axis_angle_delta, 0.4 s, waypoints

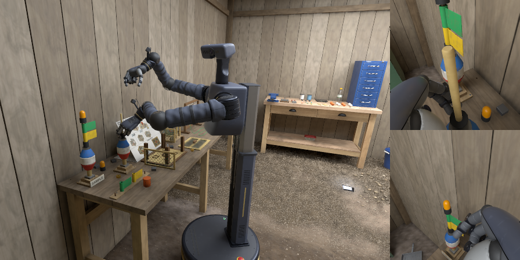R 539 -56 1295, 5 64 -76, 100 -8 0, 33, tips 15 14 124, 15 79 125, 7 44 74, -10 40 66, -21 39 60. L 616 -91 996, 38 -33 -87, -65 -76 0, 38, tips 15 -20 125, 23 -73 126, 6 -73 125, -10 -40 66, -21 -39 60. Base. Camera 376 1264 1428, -14 -95 -29, -99 14 2

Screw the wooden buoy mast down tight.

right position: 0.0 0.1 0.0; thumb: -0.1 0.1 0.0; index: 0.0 0.0 0.0; middle: 0.0 0.0 0.0; ring: 0.0 0.0 0.0; little: 0.0 0.0 0.0
left position: 0.1 0.1 -0.1; rotation: 0.98 0.15 -0.11 0.5; gripper: 3.2; thumb: 0.0 -0.6 0.0; index: 0.0 0.5 0.0; middle: 0.0 0.5 0.0; ring: 0.0 0.0 0.0; little: 0.0 0.0 0.0
